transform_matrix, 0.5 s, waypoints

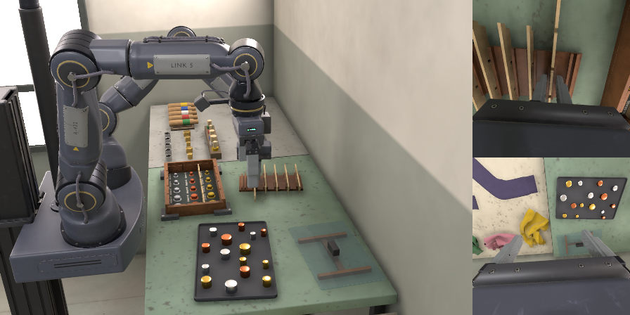R 427 -369 364, 0 0 -100, 0 100 0, 110. L 533 223 31, 0 0 -100, -99 15 0, 16. Base. Camera 291 -1314 840, 11 90 -43, 99 -13 -3
right matrix: -1.000 0.000 -0.002 0.427 0.000 1.000 0.000 -0.369 0.002 0.000 -1.000 0.364; gripper: 0.110
left matrix: -0.153 -0.988 -0.004 0.533 -0.988 0.153 0.001 0.223 0.000 0.004 -1.000 0.031; gripper: 0.016
base: 0.000 0.000 0.000

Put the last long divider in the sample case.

right matrix: -1.000 0.000 -0.001 0.427 0.000 1.000 0.000 -0.369 0.001 0.000 -1.000 0.364
left matrix: -0.153 -0.988 0.002 0.534 -0.988 0.153 -0.003 0.224 0.003 -0.002 -1.000 0.032; gripper: 0.000
